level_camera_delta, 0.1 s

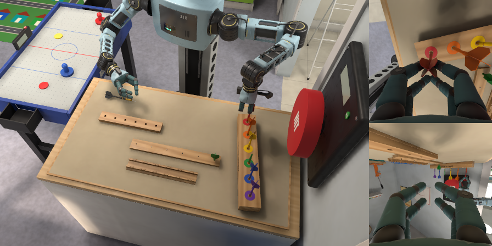R -238 1021 908, 65 19 -74, 75 0 66, 15, tips 18 -16 131, 19 16 131, -19 16 131, -19 -16 131. L 264 996 793, 6 100 1, -31 3 -95, 2, tips 19 8 129, 19 -11 130, -19 -6 130, -19 6 130. Base. Camera 1142, 0 81 58, 100 0 0

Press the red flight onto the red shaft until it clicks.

R500500500500500500501t500500500i500500500m500500500r500500500 L500501500500500500510t500507500i500494500m500491500r500509500 B500500500
